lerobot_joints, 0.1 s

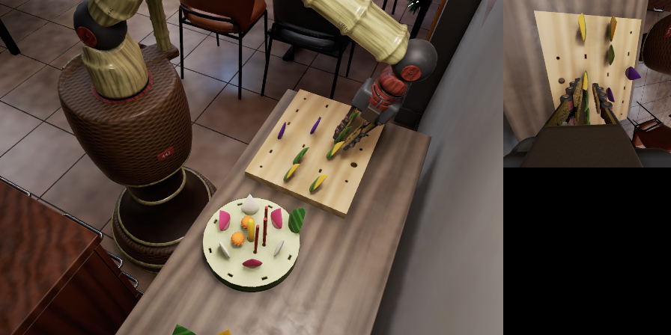R joints -28 43 18 57 2 80 97, 620 325 940, -29 -11 -95, -89 -33 31, 23. Torso joints 198. Base. Camera 935 -266 1640, -46 39 -80, 66 75 -1
{"j1.pos": -27.9, "j2.pos": 42.8, "j3.pos": 17.8, "j4.pos": 57.3, "j5.pos": 2.3, "j6.pos": 79.7, "j7.pos": 96.7, "grip.pos": 17, "t1.pos": 197.7, "forward.pos": 0.0, "left.pos": 0.0, "turn_left.pos": 0.0}

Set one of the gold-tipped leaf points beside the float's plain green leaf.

{"j1.pos": -28.0, "j2.pos": 42.6, "j3.pos": 19.7, "j4.pos": 59.2, "j5.pos": 2.3, "j6.pos": 76.0, "j7.pos": 96.8, "grip.pos": 17, "t1.pos": 197.6, "forward.pos": 0.1, "left.pos": 0.1, "turn_left.pos": 0.0}
